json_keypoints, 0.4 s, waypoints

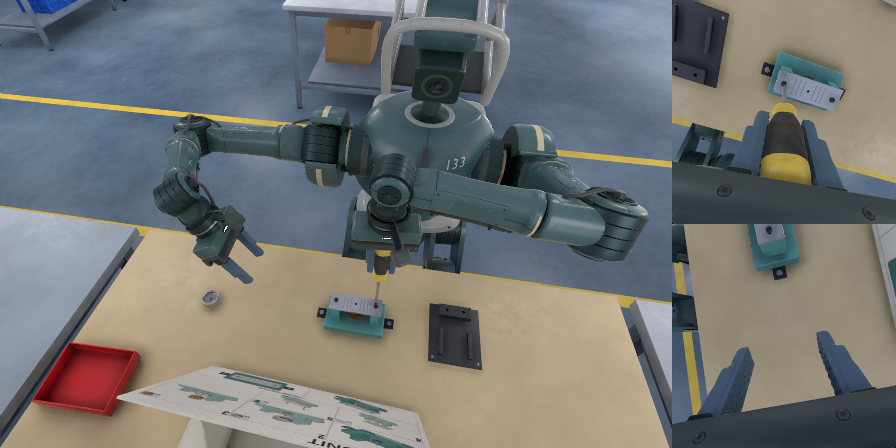R 325 -321 148, 0 51 -86, 100 1 0, 60. L 328 -58 213, 0 0 -100, 9 -100 0, 29. Base. Camera 758 -59 790, -66 -13 -74, -18 98 -1
{"right": {"points": [324.6, -382.3, 251.5, 284.7, -321.6, 147.9, 364.8, -321.2, 148.3]}, "left": {"points": [328.0, -57.5, 332.8, 329.9, -81.8, 212.8, 325.3, -33.3, 212.8]}, "base": [0.0, 0.0, 0.000]}

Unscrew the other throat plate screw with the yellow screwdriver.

{"right": {"points": [324.7, -381.6, 252.1, 284.8, -320.9, 148.6, 364.9, -320.5, 148.9]}, "left": {"points": [327.9, -56.3, 332.0, 320.2, -62.9, 212.0, 335.1, -49.6, 212.0]}, "base": [0.8, 0.0, -0.001]}
